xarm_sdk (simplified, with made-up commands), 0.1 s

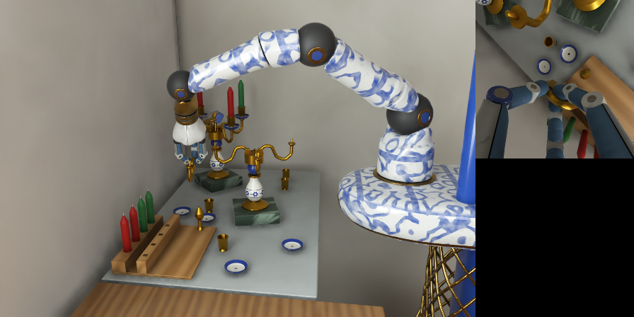R 632 56 1020, 8 -45 -89, -14 88 -45, 4, tips 0 -18 146, 4 3 146, -6 4 146. Base. Camera 258 1178 1395, 21 -93 -30, -98 -21 -3
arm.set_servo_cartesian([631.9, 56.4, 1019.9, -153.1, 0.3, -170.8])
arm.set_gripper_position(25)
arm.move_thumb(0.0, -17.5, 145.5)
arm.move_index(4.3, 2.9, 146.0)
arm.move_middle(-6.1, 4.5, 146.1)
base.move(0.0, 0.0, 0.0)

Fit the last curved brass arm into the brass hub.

arm.set_servo_cartesian([619.1, 38.9, 1040.5, -153.7, 0.0, -190.4])
arm.set_gripper_position(0)
arm.move_thumb(0.0, -13.3, 144.0)
arm.move_index(-2.4, -1.3, 141.9)
arm.move_middle(0.7, -0.5, 141.5)
base.move(0.0, 0.1, 0.0)
